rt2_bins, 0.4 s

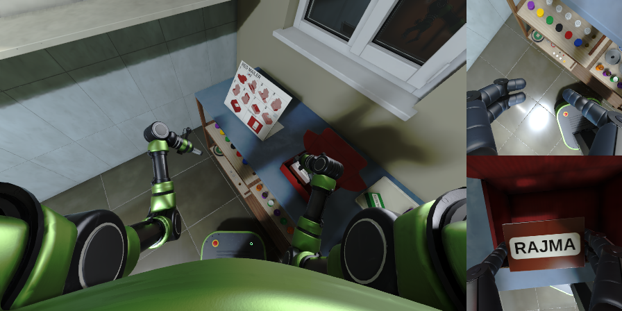R 451 -347 101, 12 -21 -97, -86 -51 0, 110, tips 0 -63 146, 12 64 147, -12 64 147. L 550 217 131, 36 -9 -93, -38 -92 -6, 52, tips 0 36 133, 12 -34 134, -12 -34 134. Base. Camera 100 1 856, 50 0 -87, 1 -100 0

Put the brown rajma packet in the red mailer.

0 128 128 89 128 128 128 64 128 128 128 128 128 128 128 128 128 128 128 128 128 128 128 149 128 128 128 128 128 128 128 128 128 128 128 128
